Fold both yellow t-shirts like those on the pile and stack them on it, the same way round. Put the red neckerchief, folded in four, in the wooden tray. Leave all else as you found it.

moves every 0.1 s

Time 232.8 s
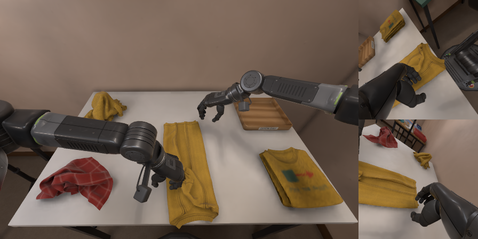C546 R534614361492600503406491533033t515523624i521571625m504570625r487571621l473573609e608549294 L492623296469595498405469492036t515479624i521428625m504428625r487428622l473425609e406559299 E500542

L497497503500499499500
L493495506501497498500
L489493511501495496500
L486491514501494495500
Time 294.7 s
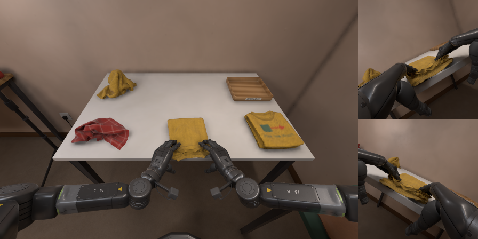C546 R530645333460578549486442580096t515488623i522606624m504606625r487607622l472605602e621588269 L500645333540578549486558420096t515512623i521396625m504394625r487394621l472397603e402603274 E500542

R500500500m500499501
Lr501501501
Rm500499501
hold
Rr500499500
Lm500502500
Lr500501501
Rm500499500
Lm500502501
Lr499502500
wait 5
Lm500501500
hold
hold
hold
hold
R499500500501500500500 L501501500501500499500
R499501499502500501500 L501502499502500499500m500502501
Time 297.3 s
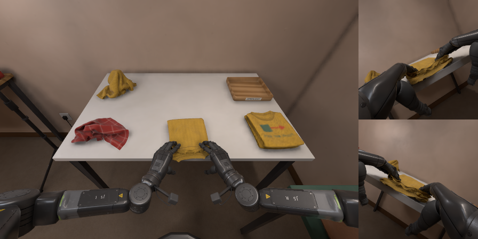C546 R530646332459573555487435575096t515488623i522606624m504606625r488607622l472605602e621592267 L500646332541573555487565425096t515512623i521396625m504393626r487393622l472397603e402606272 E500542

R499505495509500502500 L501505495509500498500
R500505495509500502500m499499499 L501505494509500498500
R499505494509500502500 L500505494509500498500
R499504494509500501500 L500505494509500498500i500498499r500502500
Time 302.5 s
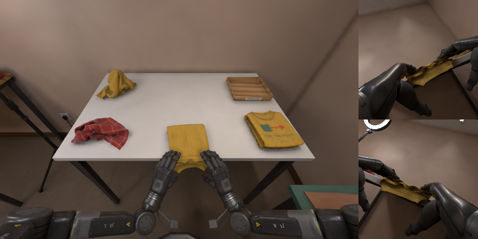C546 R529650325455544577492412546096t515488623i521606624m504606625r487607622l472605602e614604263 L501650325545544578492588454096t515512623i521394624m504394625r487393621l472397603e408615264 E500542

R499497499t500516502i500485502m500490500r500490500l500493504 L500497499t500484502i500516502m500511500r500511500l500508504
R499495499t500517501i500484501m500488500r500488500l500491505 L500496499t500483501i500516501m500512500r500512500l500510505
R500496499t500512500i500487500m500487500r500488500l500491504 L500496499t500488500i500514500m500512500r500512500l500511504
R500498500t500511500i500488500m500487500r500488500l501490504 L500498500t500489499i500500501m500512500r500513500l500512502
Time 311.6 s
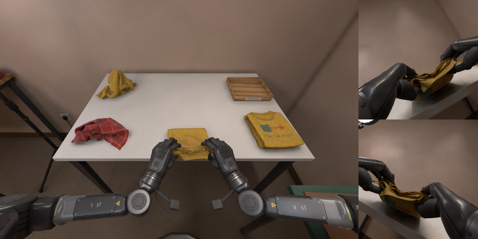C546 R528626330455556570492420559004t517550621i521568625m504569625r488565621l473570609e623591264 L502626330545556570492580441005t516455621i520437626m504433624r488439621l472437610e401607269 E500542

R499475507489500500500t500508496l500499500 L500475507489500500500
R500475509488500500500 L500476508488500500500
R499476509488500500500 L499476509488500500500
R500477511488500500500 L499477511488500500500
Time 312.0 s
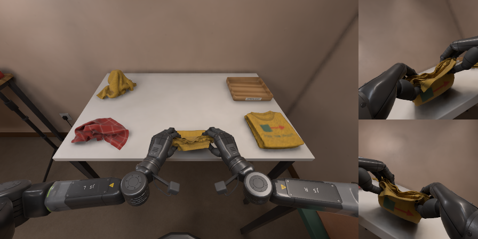C546 R528617333455566560492430571004t516549621i521568625m504569625r488565621l473570609e625584266 L502617333545567560492569428005t516455622i520437626m504433624r488439621l472437610e400601275 E500542

R500479511488500500500l500499500e503476512 L500478512488500500500e499477520
R500478512488500500500 L500479512488500500500
R499479511488500500500 L500479511488500500500
R500481511488500500500 L499481511488500500500
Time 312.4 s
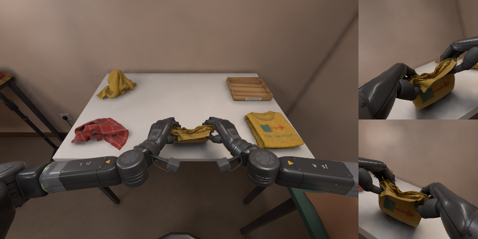C546 R528609338455575548492444582004t516549621i521568625m504569625r488565621l473569609e626574271 L502609338545576548492556418005t516455622i520437626m504433624r488439621l472437610e400592282 E500542

R500481512488500500500l500499500 L499481511487500500500
R500482512487500499500 L499482513487500500500
R499483512487500499500t501509496 L500482513488500500500i500511496
R500483511488500500500 L499482512488500500500
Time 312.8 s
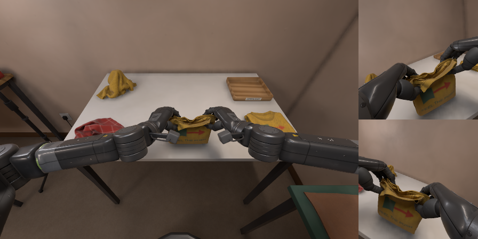C546 R528602343455583533492459591005t516549621i521568625m504569625r488565621l473568609e626565275 L502603343545583534492541409005t516455622i521438625m504433624r488439621l472437610e400583288 E500542

R500483510488500500500 L499483510488500500500e502475513
R500482508488500500500l500499500 L500482507488500500500e503475512
R500480506488499500500 L501481504488500500500e504477511
R504479504488499500500 L504479502489499500500e508480512
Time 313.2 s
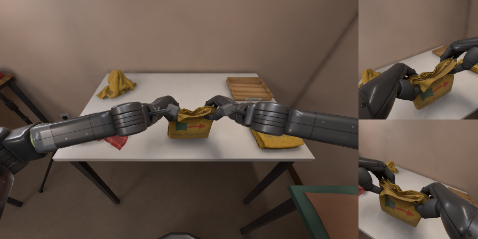C546 R529597345455587521491473596005t516549621i521568625m505569625r488565621l473567609e624556278 L502597345545587521492527404005t516455622i521438625m504433624r488439621l472437610e402574293 E500542

R508477503489498499500 L507477500489498500500
R512477502489497499500l500499500e503473495 L512476499489497500500
R515477502489497500500 L516477499489497500500
R517480501490497500500 L517480498491497500500
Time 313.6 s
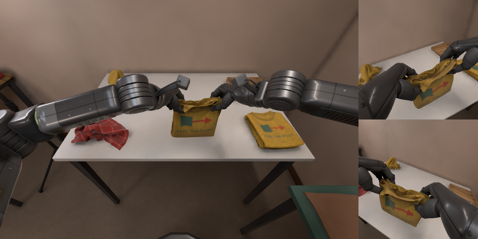C546 R534587346455589504487490599005t516549621i521568625m505568625r488565621l473566609e625545277 L507587345545589507496510401005t516455622i521438625m504433624r488439621l472437610e408566299 E500542

R518485500492497500500 L517485497492497500500
R517488499494496500500 L517488497495496499500
R517490499496496500500 L518490496496496499500
R519491498497496499500 L519492495497496500500
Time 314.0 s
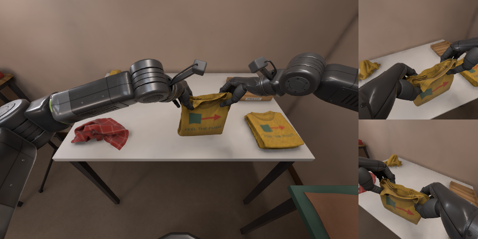C546 R541583346455589494482497598005t516549621i521568625m505568625r488565621l473566609e627543273 L515583343545589503501502400005t516455622i521438625m504433624r488439621l472437610e416563303 E500542

R521492498497496499500 L521493493497496500500
R522493498497495499500 L523493493497495500500e527492510
R522495498497495500500 L523494492497495499500e527492509
R521496497497496500500 L521496493497496499500e524493507
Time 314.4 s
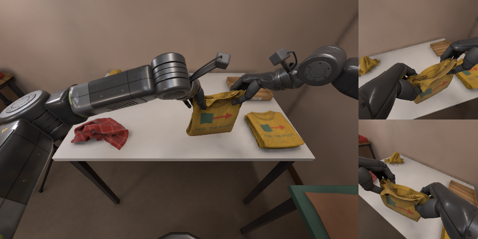C546 R549580345456589489477501597005t516549621i521568625m505568625r488565621l473566609e630544269 L523581341545589502507499400005t515455622i521438625m504433624r488439621l472437610e427560307 E500542

R519497497497497499500 L519497493498497499500
R514497497498498499500 L515497494498498500500
R509498497498498499500 L510498495499498500500
R505499498499499500500 L505498497
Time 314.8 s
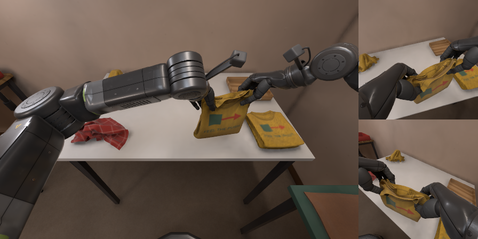C546 R556580344457589484473505596005t516549621i521568625m505568625r488565621l473566609e631545267 L530580339546589501511496401005t515455622i521438625m504433624r488439621l472437610e434558309 E500542

R501499499
L499499499
hold
hold
hold
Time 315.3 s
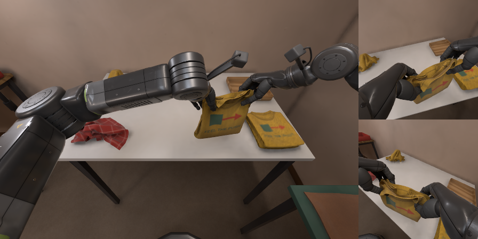C546 R556580344457589484473505596005t516549621i521568625m505568625r488565621l473566609e631545266 L530580339546589501511496401005t515455622i521438625m504433624r488439621l472437610e435558309 E500542

hold
R499498498 L498498498
R498498498
hold
hold
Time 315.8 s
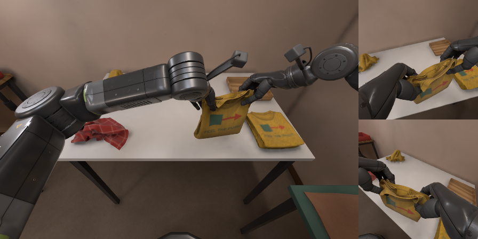C546 R556580344457589484473505596005t516549621i521568625m505568625r488565621l473566609e631545266 L530580339546589501511496401005t515455622i521438625m504433624r488439621l472437610e434558309 E500542

hold
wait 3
B502500499
B509498493
B520494483
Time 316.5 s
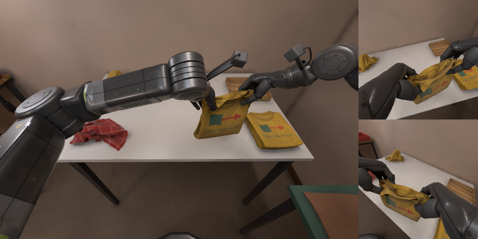C546 R556579344457589484473504596005t516549621i521568625m505568625r488565621l473566609e631545267 L530580339546589502511496401005t515455622i521438625m504433624r488439621l472437610e435558310 E500542

B533490473
B544487465
B552485459
B557483454
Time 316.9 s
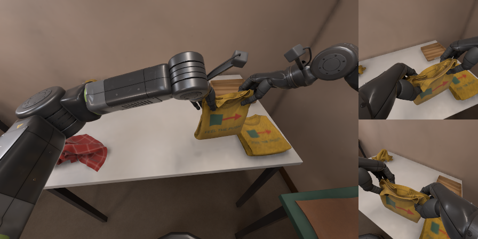C546 R556580344457589484473505596005t516549621i521568625m505568625r488565621l473566609e630545266 L530580339546589501511496401005t515455622i521438625m504433624r488439621l472437610e433558305 E500542

B559482452
B557482453
B553484457
B546486463
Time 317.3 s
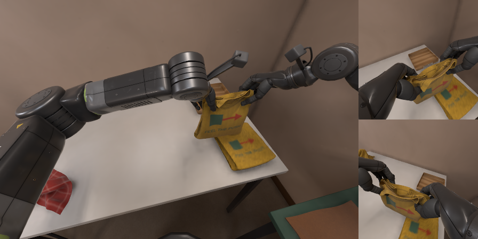C547 R556580344457589483473505596005t516549621i521568625m505568625r488565621l473566609e631545265 L530580338545589501511495401005t516455622i521438625m504433624r488439621l472437610e434558308 E500542

B537489470
B526492479
B513497489
hold
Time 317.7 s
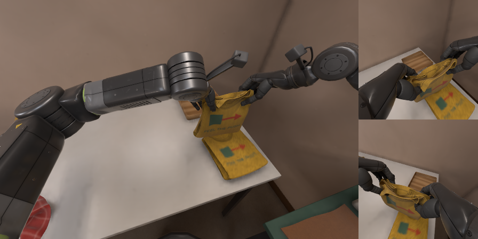C547 R556580343457589483473505596005t516549621i521568625m505568625r488565621l473566609e631545264 L530580338545589501511495401005t516455622i521438625m504433624r488439621l472437610e433558307 E500542

hold
hold
hold
hold
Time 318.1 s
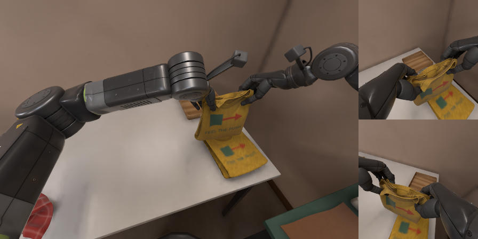C546 R556580344457589484473504596005t516549621i521568625m505568625r488565621l473566609e631545267 L530580339546589501511496401005t516455622i521438625m504433624r488439621l472437610e434558309 E500542

hold
hold
hold
hold
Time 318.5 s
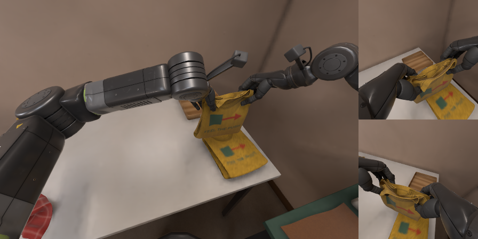C546 R556580344457589484473505596005t516549621i521568625m505568625r488565621l473566609e631545266 L530580339546589501511496401005t516455622i521438625m504433624r488439621l472437610e434558309 E500542

hold
hold
hold
hold
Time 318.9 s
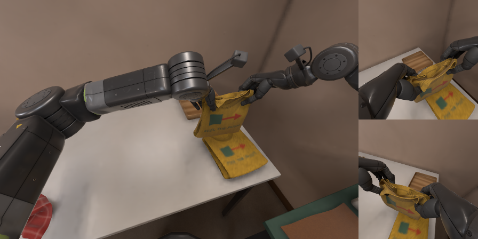C546 R556580344457589484473505596005t516549621i521568625m505568625r488565621l473566609e631545266 L530580339546589501511496401005t516455622i521438625m504433624r488439621l472437610e434558309 E500542

hold
hold
hold
hold
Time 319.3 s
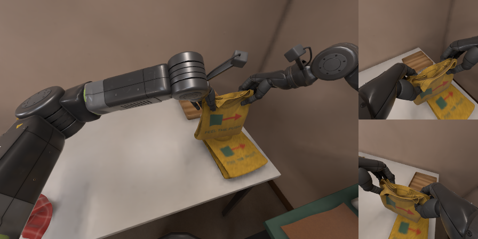C546 R556580344457589484473505596005t516549621i521568625m505568625r488565621l473566609e631545266 L530580339546589501511496401005t516455622i521438625m504433624r488439621l472437610e434558309 E500542

hold
hold
hold
hold
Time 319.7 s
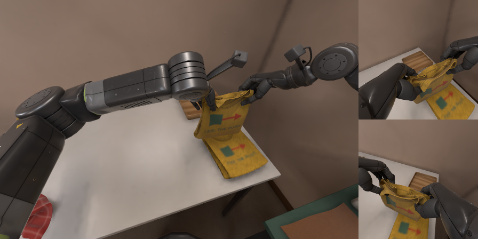C546 R556580344457589484473505596005t516549621i521568625m505568625r488565621l473566609e631545266 L530580339546589501511496401005t516455622i521438625m504433624r488439621l472437610e434558309 E500542

hold
hold
hold
hold
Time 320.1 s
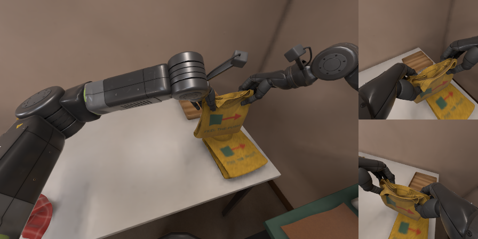C546 R556580344457589484473505596005t516549621i521568625m505568625r488565621l473566609e631545266 L530580339546589501511496401005t516455622i521438625m504433624r488439621l472437610e434558309 E500542

hold
hold
hold
hold
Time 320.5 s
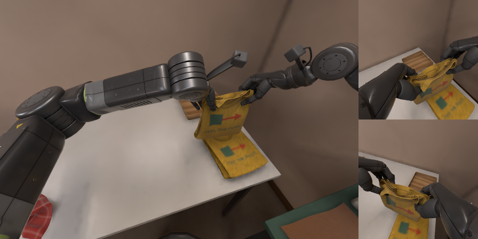C546 R556580344457589484473505596005t516549621i521568625m505568625r488565621l473566609e631545266 L530580339546589501511496401005t516455622i521438625m504433624r488439621l472437610e434558309 E500542

hold
hold
hold
hold
